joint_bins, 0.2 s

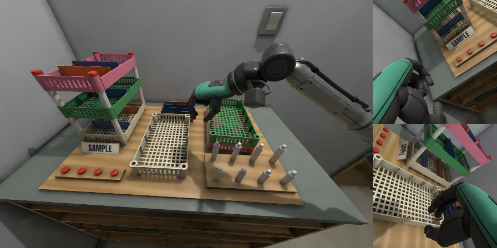R joints 72 56 -46 124 83 -70 0, 456 -89 1062, 19 8 -98, 48 86 16, 21, tips 15 29 124, 23 65 125, 6 65 126, -10 40 66, -21 39 60. L joints 120 134 -67 132 111 -92 -6, 227 445 1112, 0 0 -100, -99 15 0, 19, tips 17 -23 107, 17 -71 107, 7 -44 74, -10 -40 66, -21 -39 60. Torso joints 234. Base. Camera 148 -9 1295, 76 -9 -65, -10 -99 1

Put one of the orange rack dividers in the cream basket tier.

126 128 127 128 128 130 125 57 128 128 128 128 128 128 128 128 128 128 128 128 128 128 128 128 128 128 128 128 128 128 50 128 128 128 128 128 128 128 128 128 128 128 128 128 128 128 128 128 128 128
